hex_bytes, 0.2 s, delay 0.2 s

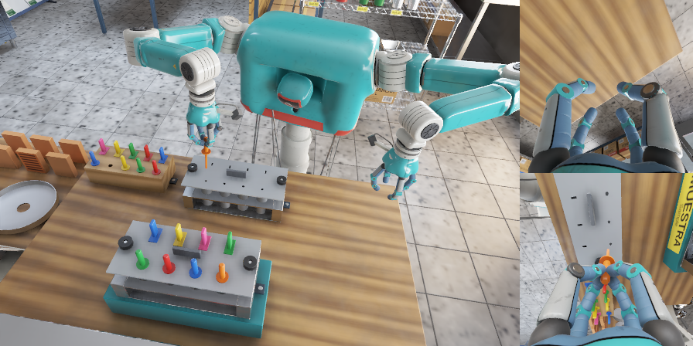R -116 569 685, -1 100 1, -86 0 -51, 5, tips 0 -10 121, 9 0 120, 0 8 120, -9 0 121. L 373 627 595, 0 100 0, 4 0 100, 43, tips 0 28 123, 28 0 123, 0 -28 123, -29 0 123. Camera 810, 4 70 71, 100 -5 0

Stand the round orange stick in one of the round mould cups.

9ED61E8528007E97B8FFF8008008007F48007F380080080D8008007F3800800800800800800A7A800800800800800800800800800800800800
